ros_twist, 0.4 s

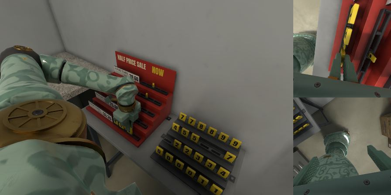R 313 -153 427, 0 0 -100, 0 -100 0, 110. L 285 457 59, -1 2 -100, 95 30 0, 7. Base. Head 56 38. Camera 119 71 553, 44 65 -62, 83 -56 0

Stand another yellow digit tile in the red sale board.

right_twist: {linear: {x: 0.000, y: 0.000, z: 0.000}, angular: {x: 0.00, y: 0.00, z: 0.00}}
right_gripper: {position: 0.110}
left_twist: {linear: {x: 0.000, y: 0.000, z: 0.000}, angular: {x: -0.01, y: -0.01, z: 0.00}}
left_gripper: {position: 0.022}
cmd_vel: {linear: {x: 0.000, y: 0.000}, angular: {z: 0.000}}
head: {pan: 0.00, tilt: 0.00}
